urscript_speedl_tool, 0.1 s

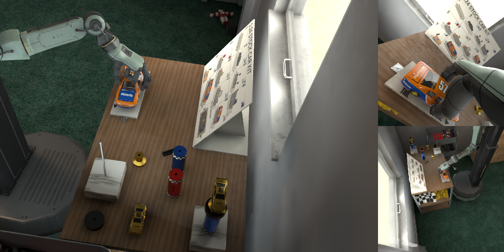R -127 1019 1027, -3 99 -17, 99 1 -12, 72, tips 18 10 148, 30 100 150, 8 101 149, -13 51 68. Camera 1850, 7 77 63, 100 -9 0

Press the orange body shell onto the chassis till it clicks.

speedl(in_tool([-0.001, 0.003, 0.014, 0.00, 0.00, 0.00]), a=5)
rq_move(129)
set_thumb([0.000, 0.000, 0.000])
set_index([0.000, 0.000, 0.000])
set_middle([0.000, 0.000, 0.000])
set_ring([0.000, 0.000, 0.000])
